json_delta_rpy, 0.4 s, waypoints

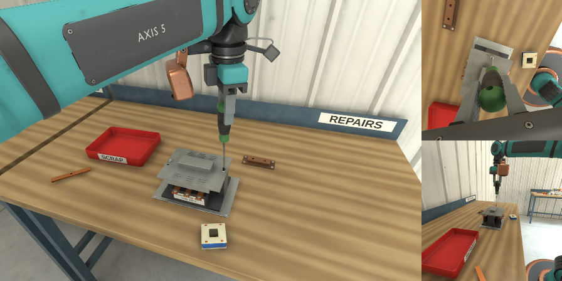R 566 -172 269, 0 0 -100, -84 -54 0, 31. Base. Camera 146 -290 515, 76 28 -59, 34 -94 -2

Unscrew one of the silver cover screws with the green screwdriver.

{"arm": {"position": {"x": -1.7, "y": -1.0, "z": 7.1}, "rotation": {"roll": 0.0, "pitch": 0.2, "yaw": -28.3}, "grip": 0.21}, "base": {"forward": -0.2, "left": 0.2, "turn_left": 0.0}}
